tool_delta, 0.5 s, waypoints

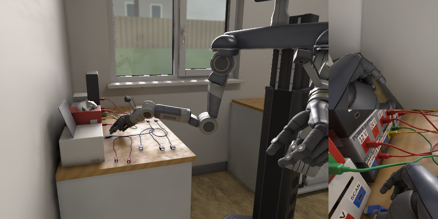R -274 380 1112, -74 63 -26, -29 5 95, 19, tips 15 23 125, 15 70 126, 6 43 74, -10 41 65, -22 39 59. L 214 180 387, -73 68 2, 4 1 100, 18, tips 15 -24 124, 15 -71 125, 6 -43 74, -10 -40 66, -21 -39 60. Base. Camera 1175, 0 23 97, 100 0 0

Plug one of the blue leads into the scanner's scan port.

R496500498500491493499t500500500i500500500m500500500r500500500l500500500 L500500500500500500501t500500500i500500500m500500500r500500499l500500500 B500500500
